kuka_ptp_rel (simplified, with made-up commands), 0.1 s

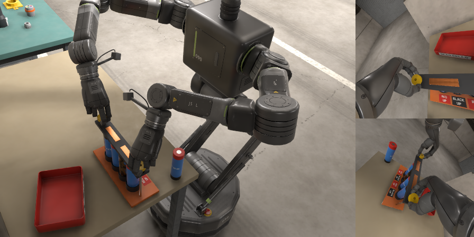R joints 106 36 -107 95 117 -47 -30, 482 -61 180, 0 -1 -100, 19 98 -1, 22, tips 16 29 124, 23 64 125, 6 67 125, -10 43 55, -22 42 50. L joints 112 40 -112 115 63 -84 106, 491 183 181, 0 -1 -100, -88 -48 0, 23, tips 15 -28 124, 24 -66 125, 6 -66 125, -10 -43 56, -22 -42 51. Torso joints 274. Base. Camera 805 651 925, -49 -52 -69, -78 62 9

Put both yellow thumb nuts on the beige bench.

R: PTP_REL {A1 -1.98, A2 -2.70, A3 2.54, A4 -5.45, A5 3.45, A6 -7.81, A7 -11.83}
R: GRIP(7.1)
L: PTP_REL {A1 -0.08, A2 -3.22, A3 -0.30, A4 -3.65, A5 4.06, A6 -4.33, A7 8.58}
L: GRIP(8.8)
